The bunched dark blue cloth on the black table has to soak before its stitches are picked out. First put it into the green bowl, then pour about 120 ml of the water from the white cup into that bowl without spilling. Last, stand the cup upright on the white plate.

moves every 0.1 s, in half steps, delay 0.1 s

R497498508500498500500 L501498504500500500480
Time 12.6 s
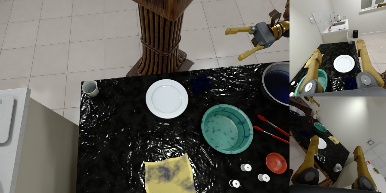C568 R447633430555506416424463447100e397612550 L576642358404507474474494596100e644620448

L503502501502498499500
L502508499504496499500
L501516497505494496500
L499524498508490493500
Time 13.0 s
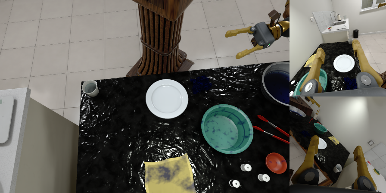C568 R447634430555506417424463446100e397611549 L576643358404508473472493596080e644620448

L499534496513484489500
L500544494516480487500
L499556492522474485500
L497564488525470482500
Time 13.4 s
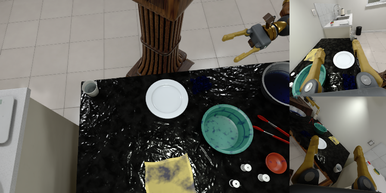C568 R447634430555506417424463446100e397611549 L575648357407516466464488592080e644617449

L497570488526468479500
L497572488528468478500
L497572488528468478500
L497574488528468478500
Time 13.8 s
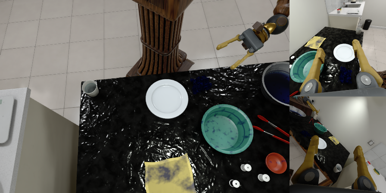C568 R447634430555506417424463446100e397611549 L574660354417531454447480582080e644612449

L498574490528468478500
L497574493528468478500
L498572494528466478500
L497572499528466478500
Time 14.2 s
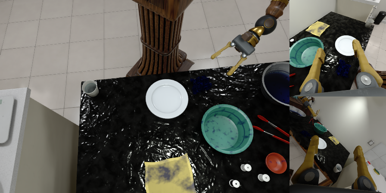C568 R447634430555506417424463446100e397611549 L573672352431548446431475568080e643606443

L499574503526466479500
L497574510526468479500
L498574516528468478500
L498574522527468476500
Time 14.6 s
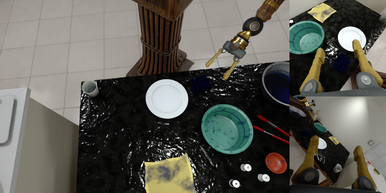C568 R447634430555506417424463446100e397611549 L572683352447564444417475549080e642601433

L498574527527468476500e468498375
L496574529528468478500e464518375
L497574531528466478500e465532378
L495574532528466478500e468550386
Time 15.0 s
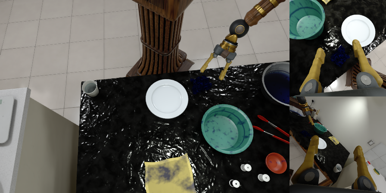C568 R447634430555506417424463446100e397611549 L571694355464576446408479532080e639600419

L496574534528466478500e463566390
L496574534528468478500
L496570534528470478500
L495566530524472480500
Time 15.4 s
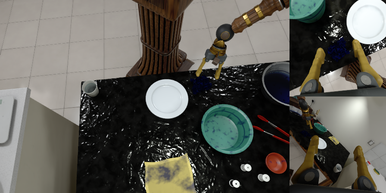C568 R447634430555506417424463446100e397611549 L569707360485588456401487509080e634606405

L496556527521474483500
L496546523518478485500
L498536518515484488500
L499526513510488492500
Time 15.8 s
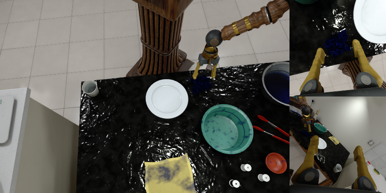C568 R447634430555506417424463446100e397611549 L568716364499594466400497494080e630616395

L501516508507492495500
L500508506
hold
hold
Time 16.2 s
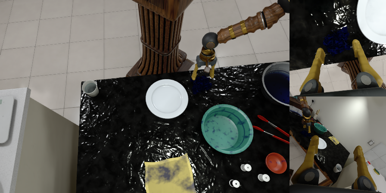C568 R447634430555506417424463446100e397611549 L568719365503595470401500489080e628621393

hold
hold
hold
L506500504
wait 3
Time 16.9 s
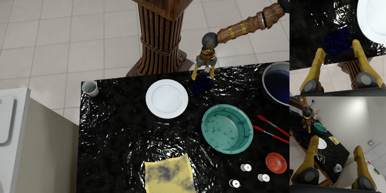C568 R447634430555506417424463446100e397611549 L568719365503595470401500489080e628621393

L505502502
L505508502
L506518500
L507532497
L509548494
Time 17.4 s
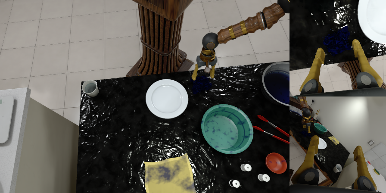C568 R447634430555506417424463446100e397611549 L568720365503595470401500489080e628621392

L508558493
L510564492497500499500
L507560491
L506552493
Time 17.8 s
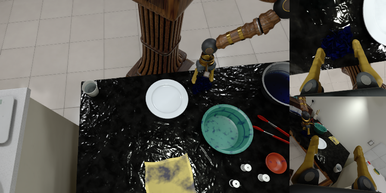C568 R447634430555506417424463446100e397611549 L569728364503595469401500489080e626626390

L505536496
L504524499
hold
hold
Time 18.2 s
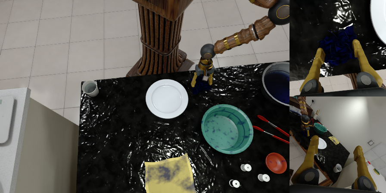C568 R447634430555506417424463446100e397611549 L570735363503595469401500489080e624630388

hold
L503500503500500500490
L503500503500500500490
L503500501500500500490
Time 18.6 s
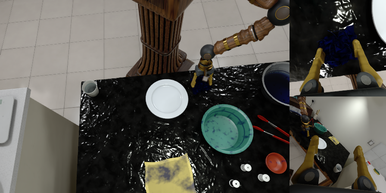C568 R447634430555506417424463446100e397611549 L570736362504595469401500489080e624631388

L503500501500500500490
L503500501500500500490
L503500503500500500490
L503500503500500500490
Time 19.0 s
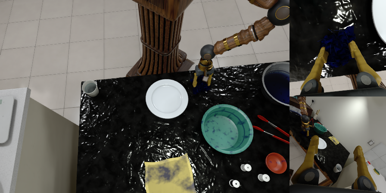C568 R447634430555506417424463446100e397611549 L570736362504595469401500489060e624631388

L501500504500500500490
L501500504500500500490
L501500502498500501490
L503500501498500501490
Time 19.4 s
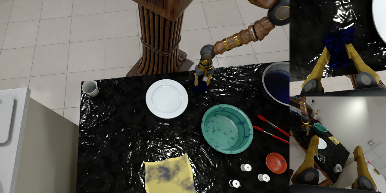C568 R447634430555506417424463446100e397611549 L570736362504595469401500489040e624631388

L503500503500500500490
L503500503500500500490
L503500503500500500490
L503500501500500500490
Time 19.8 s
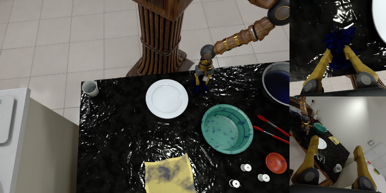C568 R447634430555506417424463446100e397611549 L570736362504595469401500489020e624631388

L503500503500500500494
L501500504500500500495
hold
hold
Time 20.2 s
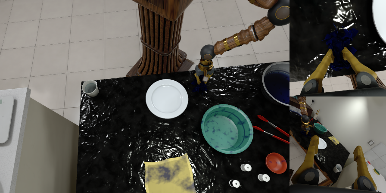C568 R447634430555506417424463446100e397611549 L570736362504595469401500489003e624630388

hold
L503500501
hold
hold
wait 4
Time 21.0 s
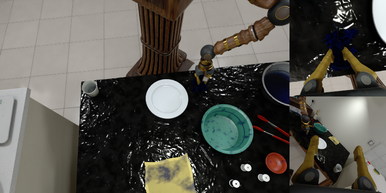C568 R447634430555506417424463446100e397611549 L570736362503595469401500489003e624631388

hold
hold
hold
hold
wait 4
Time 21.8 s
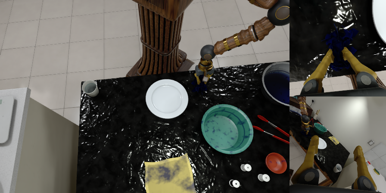C568 R447634430555506417424463446100e397611549 L570736362504595469401500489003e624631388

hold
hold
hold
hold
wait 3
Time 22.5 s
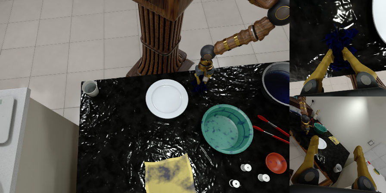C568 R447634430555506417424463446100e397611549 L570736362504595469401500489003e624631388

hold
hold
hold
hold
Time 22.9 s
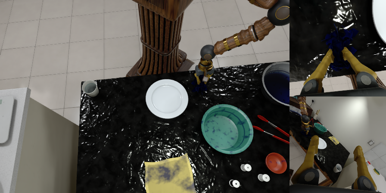C568 R447634430555506417424463446100e397611549 L570736362504595469401500489003e624631388

hold
hold
hold
hold
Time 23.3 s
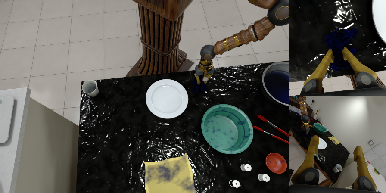C568 R447634430555506417424463446100e397611549 L570736362503595469401500489003e624631388

hold
hold
L503498503
L503488501
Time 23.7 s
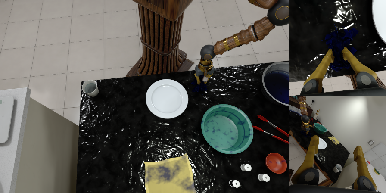C568 R447634430555506417424463446100e397611549 L570736362504595469401500489003e624631388

L504474499
L505450496
L506426493
L506402493
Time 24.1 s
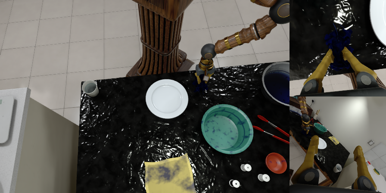C568 R447634430555506417424463446100e397611549 L570733362503595469401500489003e625628389

L505384491
L505376491e520448529
L507376491498500501500e518454529
L513390478e511466523
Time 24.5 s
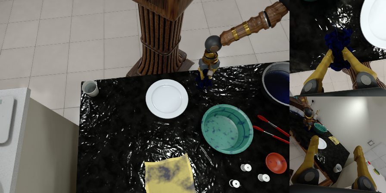C568 R447634430555506417424463446100e397611549 L570715360503595469401500489003e630618395

L518410459497500499500e504480511
L525436432497498499500
L533460410496498500500
L538478393496498500500
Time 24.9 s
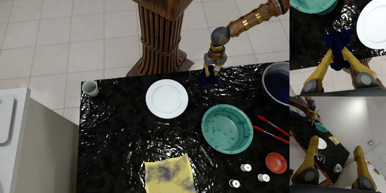C568 R447634430555506417424463446100e397611549 L572700354504595468401500489003e633610401

L542490383494498500500
L542496378494496500500
L544498376494496500500
L544498376
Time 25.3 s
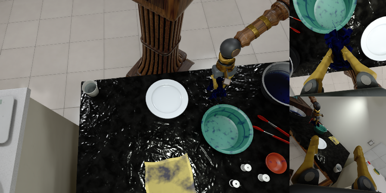C568 R447634430555506417424463446100e397611549 L578697336504594466401500488003e632612399

L544498376493498498500
L541498385493498498500
L536498400
L528498424496498500500
